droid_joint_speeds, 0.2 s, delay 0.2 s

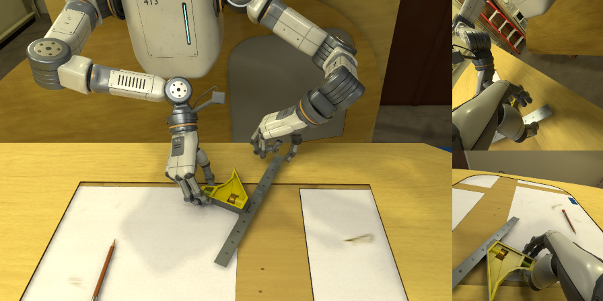R joints 82 6 -106 98 -145 74 -47, 454 117 38, 11 41 -90, 95 -30 -2, 23, tips 14 28 123, 24 67 125, 5 65 125, -10 43 56, -22 42 51. L joints 34 57 -21 91 102 -103 -85, 373 265 75, 4 -4 -100, 30 95 -3, 39, tips 15 -20 124, 23 -74 125, 6 -75 125, -10 -40 66, -21 -39 60. Torso joints 623. Camera 945 215 599, -74 -8 -67, -6 100 -5

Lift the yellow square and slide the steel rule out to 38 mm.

[0.00, 0.00, 0.00, 0.00, 0.00, 0.00, 0.00, 0.91, 0.000, 0.000, 0.000, 0.000, 0.000, 0.000, 0.000, 0.000, 0.000, 0.000, 0.000, 0.000, 0.000, 0.000, 0.000, -0.13, -0.04, -0.04, -0.07, -0.10, 0.11, -0.15, 0.56, 0.000, 0.000, 0.000, 0.000, 0.000, 0.000, 0.000, 0.000, 0.000, 0.000, 0.000, 0.000, 0.000, 0.000, 0.000, 0.001]
